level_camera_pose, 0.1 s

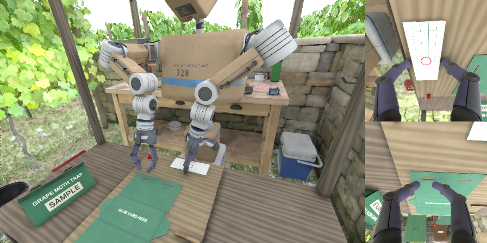R -170 414 486, -12 95 -28, 92 0 -39, 24, tips 0 -21 146, 0 20 147. L 0 442 530, -22 97 10, -38 0 -92, 67, tips 0 42 146, 0 -42 146. Base. Camera 469, -3 43 90, 100 6 0
R457603372488595472592500461024t500500500i500500500 L500610382478597510462500408067t500500500i500500500 B500500500

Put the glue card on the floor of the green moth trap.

R458606368487594469592500461024t500499500 L500612383478597509462500408068t500501500i500500501
